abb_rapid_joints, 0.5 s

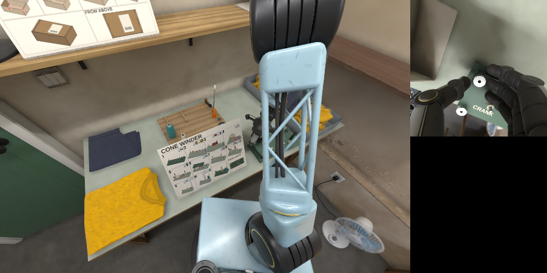R joints -28 29 -39 129 37 33 -4, 549 -40 864, 0 2 -100, 81 -58 -1, 29, tips 0 -27 176, 30 24 178, 0 25 178, -30 25 178. Torso joints 454. Base. Camera 13 209 1596, 59 5 -81, 9 -100 0
MoveAbsJ [-27.7,29.4,-38.6,128.9,37.1,33.0,-4.0], vmax, fine, tool0;
g_MoveTo 29.1;
Set_thumb [0.0,-27.3,175.7];
Set_index [30.3,24.3,177.7];
Set_middle [0.0,25.0,178.3];
Set_ring [-30.3,24.6,177.9];
Set_torso [454.0];
Set_base [0.0,0.0,0.0];

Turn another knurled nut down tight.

MoveAbsJ [-14.5,26.3,-23.5,128.9,25.6,29.6,-50.2], vmax, fine, tool0;
g_MoveTo 28.5;
Set_thumb [0.0,-26.9,175.6];
Set_index [30.3,23.8,177.6];
Set_middle [0.0,24.9,178.3];
Set_ring [-30.3,24.9,177.9];
